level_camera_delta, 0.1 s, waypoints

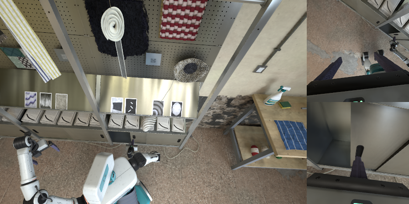R -126 1827 670, 3 61 79, 100 0 -4, 0. L -628 1098 286, 0 100 0, 78 0 62, 128. Camera 2170, 5 83 56, 100 -6 0

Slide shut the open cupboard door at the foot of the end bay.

R505505535510499499500 L500499500
